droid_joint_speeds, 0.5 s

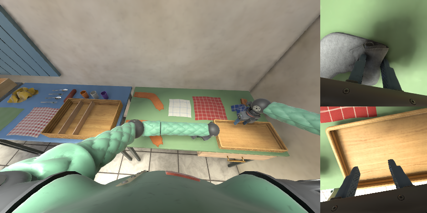R joints -4 83 -25 113 71 -67 29, 521 -599 962, 0 0 -100, 0 -100 0, 58. L joints 41 -5 -92 85 26 -98 34, 497 -313 819, 26 17 -95, -79 -52 -31, 31. Torso joints 915. Base. Head 0 52. Camera 135 -10 1667, 61 0 -79, 0 -100 -1

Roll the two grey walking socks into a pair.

[0.00, 0.00, 0.00, 0.00, 0.00, 0.00, 0.00, 0.47, 0.03, -0.05, -0.10, -0.04, -0.13, -0.11, 0.06, 0.81, 0.000, 0.000, 0.000, 0.000, 0.00, 0.00]
